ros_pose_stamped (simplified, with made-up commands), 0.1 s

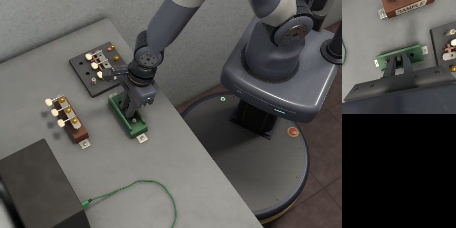R 370 -276 45, 27 -15 -95, -48 -88 0, 21. Camera 904 104 1116, -46 -22 -86, -48 88 4
pose: {position: {x: 0.3701, y: -0.2763, z: 0.0454}, orientation: {x: 0.957, y: -0.243, z: 0.153, w: 0.040}}
gripper: {position: 0.0211}

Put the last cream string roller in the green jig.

pose: {position: {x: 0.3686, y: -0.2819, z: 0.0599}, orientation: {x: 0.957, y: -0.244, z: 0.154, w: 0.040}}
